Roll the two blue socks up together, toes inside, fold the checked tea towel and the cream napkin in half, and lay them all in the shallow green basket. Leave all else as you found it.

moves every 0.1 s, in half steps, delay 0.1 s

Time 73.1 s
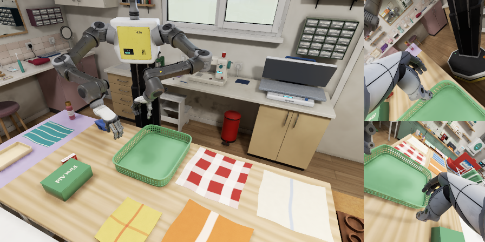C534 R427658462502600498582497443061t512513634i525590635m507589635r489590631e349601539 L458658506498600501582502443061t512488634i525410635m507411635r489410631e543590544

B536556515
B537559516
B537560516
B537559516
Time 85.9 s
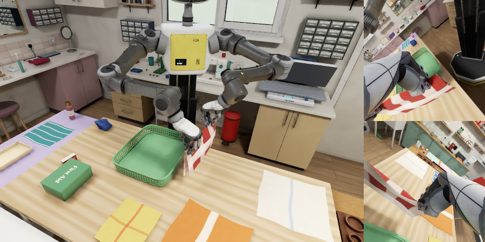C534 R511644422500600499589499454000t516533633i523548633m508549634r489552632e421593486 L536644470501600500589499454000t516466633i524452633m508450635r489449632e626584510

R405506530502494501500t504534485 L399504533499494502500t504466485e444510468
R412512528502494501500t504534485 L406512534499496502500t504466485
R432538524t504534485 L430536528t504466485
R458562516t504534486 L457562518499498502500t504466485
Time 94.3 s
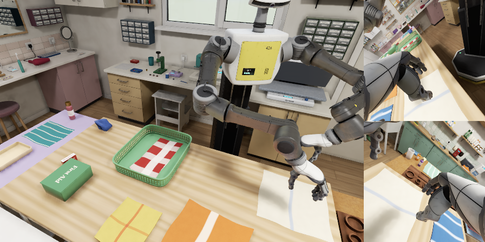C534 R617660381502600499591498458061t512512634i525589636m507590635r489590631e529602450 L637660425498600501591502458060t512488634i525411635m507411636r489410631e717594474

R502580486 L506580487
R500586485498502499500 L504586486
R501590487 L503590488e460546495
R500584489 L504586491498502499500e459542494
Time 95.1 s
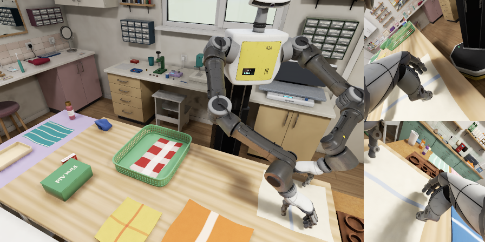C534 R618694375503600499590497457061t512512634i525589636m507590635r489590631e547616454 L639694420498600501590503457060t512488634i525411635m507411636r489410631e704612474

R498520505 L499520502
R498510505 L498508504
Lt500500501
Li500499500m500499500
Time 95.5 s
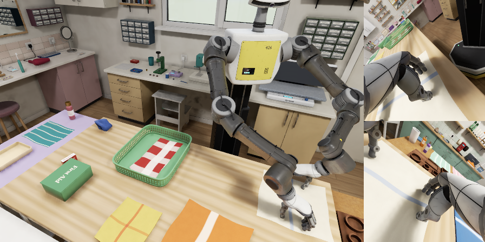C534 R618696375502600499590498457061t512512634i525589636m507590635r489590631e549617454 L639696420498600500590502457061t512488633i525411635m506411635r489410631e703613474

Rt501503500i500499500m500498500r500498500 Lt500497501i500502500m500502500r500502500
Rt501507500i500495500m500495500r500495500 Lt501495500i500505500m500505500r500505500
hold
Rt501506500i500495500m500495500r500495500 Li500505500m500505500r500505500
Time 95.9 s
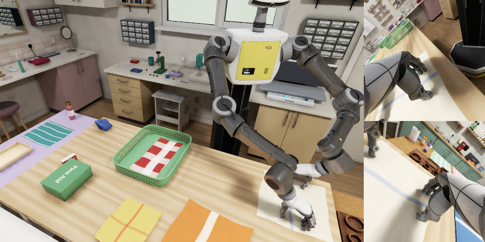C534 R618696375501600499590499457058t512512634i525587636m507587635r489587631e550616454 L639696420499600500590501457058t512488634i525413635m507414635r489413631e703613474

Rt500501500i500495500m500495500r500495500 Lt501495500i500505500m500505500r500505500
Ri500494500m500495500r500495500 Li500505500m500505500r500505500
Ri500494500m500495500r500495500 Li500505500m500505500r500505500
Ri500494500m500495500r500495500 Lt501494500i500505500m500505500r500505500
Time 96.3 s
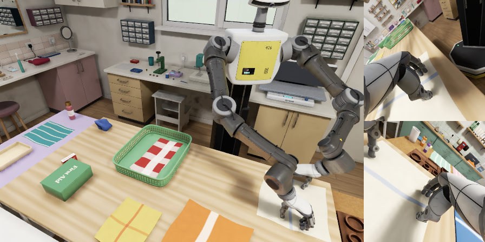C534 R618696375501600499590498457053t512512634i525581636m506581635r489581631e550616454 L639696420498600500590501457053t512487634i525417635m506419635r489419631e702613474

Rt500502500i500494500m500495500r500495500 Li500505500m500505500r500505500
Ri500494500m500495500r500495500 Li500505500m500505500r500505500
Ri500493499m500495500r500495500 Lt501494500i500506500m500505500r500505500
Ri500493499m500495500r500495500 Lt501493500m500505500r500505500
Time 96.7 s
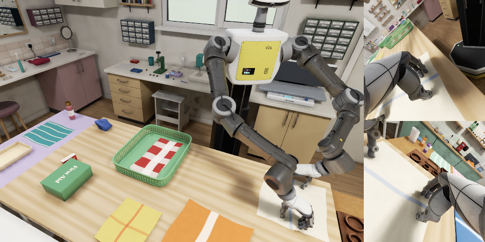C534 R618696375502600499590498457047t512511634i525574636m506574635r489574631e550617454 L639696420498600500590502457046t513486634i525421636m506426635r489426631e702613474

Ri500494500m500495500r500495500 Li500506500m500505500r500505500
Ri500496500m500495500r500495500 Lt501493500i499506500m500505500r500505500
Ri500496500m500495500r500495500 Lt501493500i499506500m500505500r500505500
Ri500495500m500495500r500495500 Lt501493500i500507500m500505500r500505500
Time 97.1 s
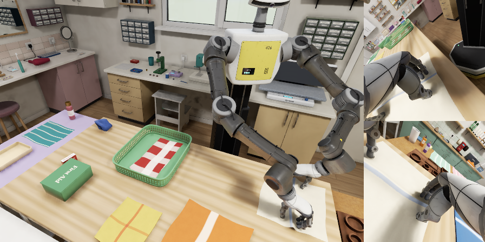C534 R618696375502600499590498457041t512511634i525569635m506569635r489568631e550617454 L639696420498600500590502457039t513484634i525425636m506432635r489432631e702613474

Ri500495500m500495500r500495500 Lt501492500i500507500m500505500r500505500
Ri500495500m500495500r500495500 Lt501492500i500507500m500505500r500505500
Ri500495500m500495500r500495500 Lt501492500i500508499m500505500r500505500
Ri500495500m500495500r500495500 Lt501491500i500508499m500505500r500505500
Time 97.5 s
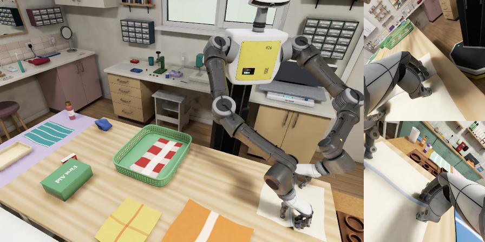C534 R618696375502600499590498457035t512511634i525562635m506562635r489561632e550617454 L639696420498600500590502457027t514479635i525433636m506439636r489439632e702613474

Ri500495500m500495500r500494500 Lt502491500i500507500m500505500r500506500
Ri500495500m500495500r500494500 Lt502491500i500505500m500505500r500506500
Ri500495500m500495500r500494500 Lt502490500i500506500m500506500r500506500
Ri500495499m500495500r500495500 Lt502488499i500507499m500506499r500505500
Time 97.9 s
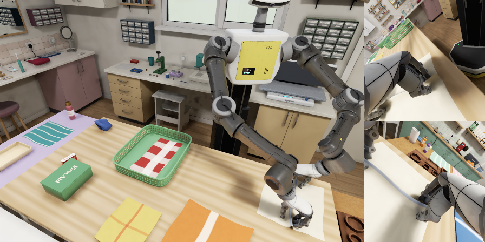C534 R618696375502600499590498457030t512511634i525557636m507557635r489555632e550617454 L639696420499600500590501457018t514476635i525440636m506444636r489445632e703613474

Ri500495499m500495500 Lt502488499i500506500m500504500
Rt502516499m500499499 Lt502487499i499506499
Rt503530496i497490496m499496497 Lt502487499
Rt505543490i495483492m499492495 Lt502487499
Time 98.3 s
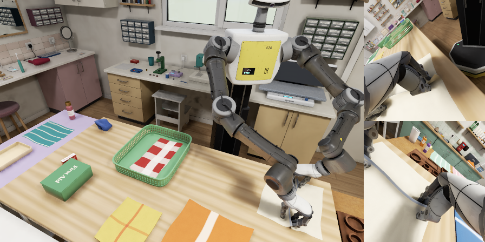C534 R618696375501600499590498457021t513515634i525551635m506552634r489551632e550617454 L639696420499600500590501457006t515471636i525447635m506449636r489449632e703612474

Rt504540488i495482491m499489496 Lt502487499
Rt503530489 Lt502487499
Rt503531488 Lt502487499
Rt503532488 Lt502485496i500503499m500502498
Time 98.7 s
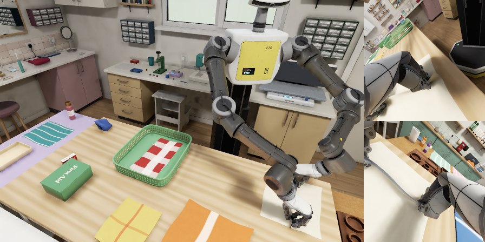C534 R618696375502600499590498457000t516532632i523546633m506549634r489551632e550617454 L640696419499600500590501457001t516466637i524449635m507448636r489449632e703612474

Rt503532488 Lt504470489i497511495m499507496
Rt503532488 Lt506458481i495518491m499511493
Rt503532487 Lt506454478i494519490m499512493
Rt503532487 Lt506455478
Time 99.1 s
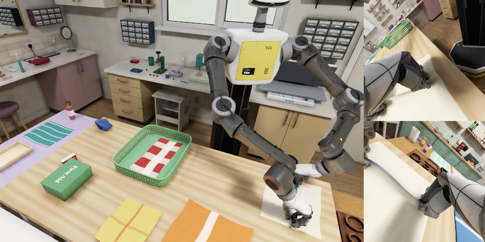C534 R618696375502600498590498457000t516533632i523547633m506549634r489551632e549617454 L639696420499600500590501457000t516463636i524450634m504448636r489449632e703612474

Rt503532487 Lt506455478
Rt503532487 Lt506455478
Rt503532487 Lt506455479
Rt503532487 Lt506455479
Rt503532487 Lt506455479
Rt503532487 Lt506456478
Rt503532487 L498510505t506456478
Rt503532487 Lt506456478
R498504505t503532487 Lt506456479
Rt503532487 Lt506456479
Rt503532487m499491495 Lt506456479
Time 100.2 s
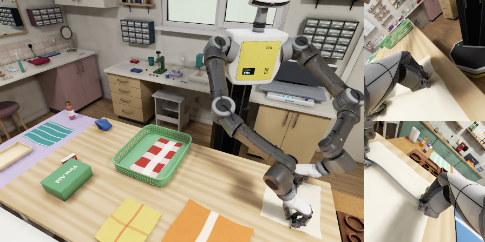C534 R618696375502600498590497457000t516533632i523547633m506549634r489551632e549617454 L639696420499600500590501457000t516463636i525450634m503448636r489450632e703612474

Rt503532487 Lt506456479
Rt503532487 L498508505t506456479
Rt503532487 Lt506456479
Rt503532487 Lt506456479
Rt503532487 Lt506456479
Rt503532487 Lt506456479
Rt503532487 Lt506456479
Rt503532487 Lt506456479
Rt503532487 Lt506456479
Rt503532487 Lt506456479
Rt503532487 Lt506456479
R498500504t503532487 L498504505t506456479
R498482504502502501500t503532487 L498486505t506456479
R498460504t503532487 L498466505501500498500t506456479
R498450504501500503500t503532487 L498452504499500497500t506456479
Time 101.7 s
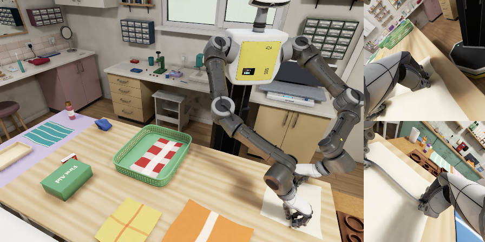C534 R618695375502600499590498457000t516533633i523547633m506550634r489551632e548617454 L639695420498600501590502457000t516463636i525449635m503448635r489450632e703612474

R499456508t503532487 L499456506t506456479e510474493
R499472506t503532487 L499474506t506456479
Rt503532487 L501492503500500500500t506456479
Rt503532487 Lt506456479
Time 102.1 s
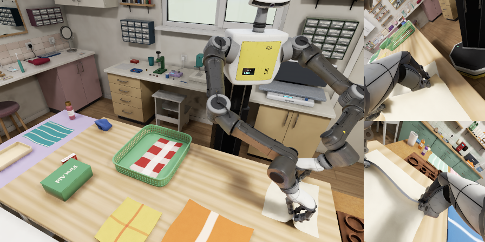C534 R618687375500600500590499457000t516534633i523548633m506550635r489551632e543613453 L639687420500600500590500457000t516462636i525449635m503448636r489450632e707607474

Rt503531487 Lt506456479
Rt503531487 Lt506456479
Rt503531487 Lt506457479
Rt503531487 L498498504t506457479
